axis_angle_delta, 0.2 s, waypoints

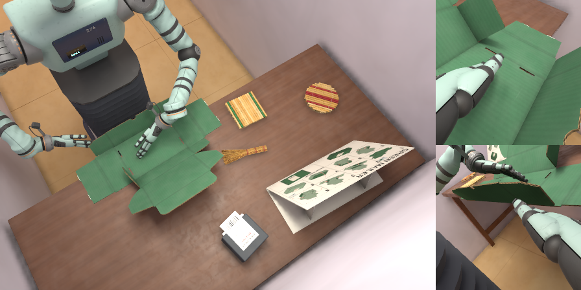R 216 -177 803, -46 81 -37, 89 43 -17, 25, tips 46 87 63, 22 121 81, 4 129 86. L 363 4 811, -65 -46 -61, -73 61 31, 24, tips 47 -88 62, 22 -120 82, 7 -129 85. Base. Camera 959 -75 2051, -29 23 -93, 56 83 3

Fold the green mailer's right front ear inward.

right position: 1.4 -0.2 1.2; rotation: -0.34 -0.25 0.91 1.1; thumb: 0.1 -0.1 0.0; index: 0.0 0.0 0.0; middle: 0.0 0.1 0.0
left position: -0.3 0.1 -0.8; rotation: 0.54 0.84 -0.02 3.9; gripper: 1.0; thumb: 0.0 0.0 0.0; index: 0.0 0.0 0.0; middle: -2.8 1.7 1.0
base: 0.0 0.0 0.0
